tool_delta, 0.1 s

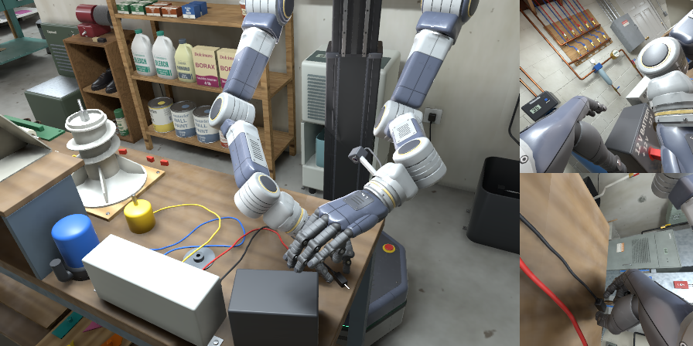R 112 653 565, 27 82 -51, 88 0 47, 15, tips 15 26 124, 15 68 125, 6 43 74, -10 40 66, -22 39 59. L 56 514 479, -46 85 -27, 73 53 43, 96, tips 15 12 123, 21 -102 125, 4 -107 125, -13 -107 122, -28 -104 102. Base. Camera 675, -4 57 82, 100 7 0

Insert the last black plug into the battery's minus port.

R502499506500500500495t500504500i500497500m500500500r500500500l500500500 L500500500t500500500i500496498r500501500 B500500500
